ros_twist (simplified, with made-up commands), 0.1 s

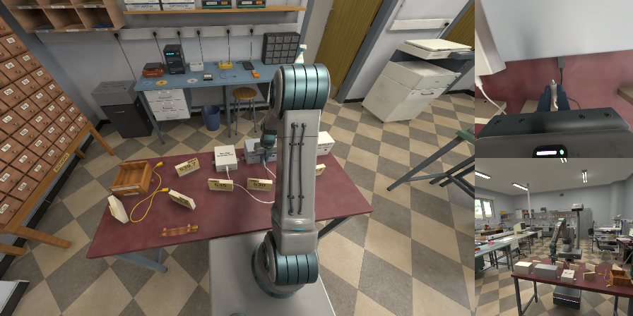R 512 -78 96, -1 0 -100, 0 -100 0, 11. Base. Head -9 49. Camera 1 139 731, 65 -10 -75, -15 -99 0

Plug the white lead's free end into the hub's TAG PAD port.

twist: {linear: {x: 0.063, y: 0.105, z: -0.002}, angular: {x: -0.01, y: 0.05, z: 0.00}}
gripper: {position: 0.000}
cmd_vel: {linear: {x: 0.000, y: 0.000}, angular: {z: 0.00}}
head: {pan: 0.00, tilt: 0.00}
